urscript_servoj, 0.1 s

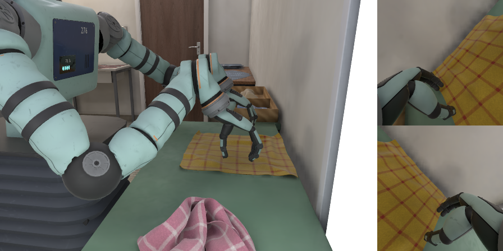R joints 46 18 -38 107 52 -122 95, 506 -48 41, -1 0 -100, 100 -1 -1, 46, tips 13 10 105, 18 68 105, 4 68 105. L joints 43 47 -37 116 61 -101 85, 512 182 40, -1 0 -100, -100 3 1, 45, tips 13 -11 105, 17 -68 106, 3 -69 105. Torso joints 225. Base. Camera 489 -668 297, -15 95 -29, 99 15 -1
servoj([0.7978, 0.3157, -0.6552, 1.8696, 0.9047, -2.1334, 1.6581]) # right
rq_move(111) # right
set_thumb([0.013, 0.010, 0.105]) # right
set_index([0.018, 0.068, 0.105]) # right
set_middle([0.004, 0.068, 0.105]) # right
servoj([0.7419, 0.8232, -0.6478, 2.0173, 1.0697, -1.7618, 1.4898]) # left
rq_move(113) # left
set_thumb([0.013, -0.011, 0.105]) # left
set_index([0.017, -0.068, 0.106]) # left
set_middle([0.003, -0.069, 0.105]) # left
set_torso([0.225])
set_base([0.000, 0.000, 0.0000])

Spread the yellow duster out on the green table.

servoj([0.7858, 0.3212, -0.6768, 1.8521, 0.8691, -2.0875, 1.6495]) # right
rq_move(109) # right
set_index([0.017, 0.068, 0.105]) # right
servoj([0.7306, 0.8119, -0.6582, 1.9883, 1.0325, -1.7124, 1.4514]) # left
rq_move(110) # left
set_thumb([0.013, -0.010, 0.105]) # left
set_middle([0.004, -0.069, 0.105]) # left
